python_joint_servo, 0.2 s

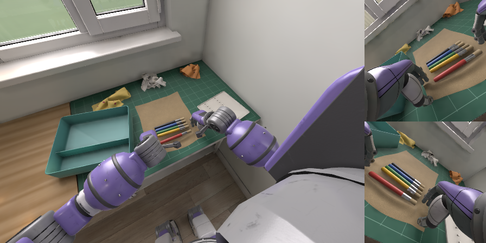R joints 3 31 -12 116 14 -64 23, 375 -228 32, -2 0 -100, 100 4 -2, 40, tips 15 19 124, 24 74 125, 6 74 125, -10 40 66. L joints 38 18 -70 106 -4 -87 73, 365 -17 32, -2 0 -100, -100 -3 2, 40, tips 15 -19 124, 24 -74 126, 6 -74 125, -10 -40 66. Torso joints 518. Base. Head -23 56. Camera 94 -28 601, 51 -22 -83, -40 -92 0
right.servo_j([0.045, 0.539, -0.213, 2.027, 0.243, -1.117, 0.406])
right.gripper.move(0.040)
right.move_thumb(0.015, 0.019, 0.124)
right.move_index(0.024, 0.074, 0.125)
right.move_middle(0.006, 0.074, 0.125)
right.move_ring(-0.010, 0.040, 0.066)
left.servo_j([0.661, 0.322, -1.225, 1.854, -0.070, -1.511, 1.272])
left.gripper.move(0.040)
left.move_thumb(0.015, -0.019, 0.124)
left.move_index(0.024, -0.074, 0.126)
left.move_middle(0.006, -0.074, 0.125)
left.move_ring(-0.010, -0.040, 0.066)
torso.move(0.518)
base.move(0.000, 0.000, 0.000)
head.move(-0.409, 0.983)

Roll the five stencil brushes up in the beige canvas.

right.servo_j([0.053, 0.539, -0.218, 2.017, 0.252, -1.132, 0.403])
right.move_index(0.024, 0.074, 0.126)
left.servo_j([0.663, 0.318, -1.217, 1.842, -0.047, -1.508, 1.264])
left.move_ring(-0.010, -0.040, 0.067)
